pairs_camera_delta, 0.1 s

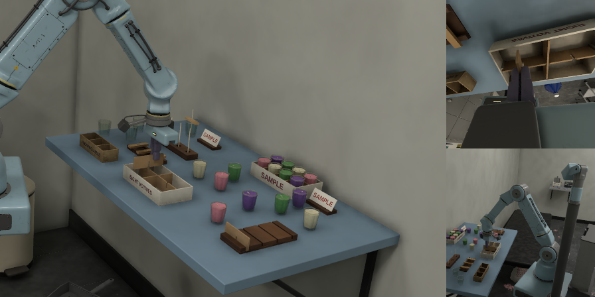R -182 16 1981, -10 93 35, 58 34 -74, 2. Base. Camera 806, 11 -93 -35

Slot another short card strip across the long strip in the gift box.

position x=+1 y=+12 z=+5 rotation rx=+0.6 ry=+0.4 rz=+0.5 grip=-2 | base forward=+0 left=+0 turn_left=+0.0
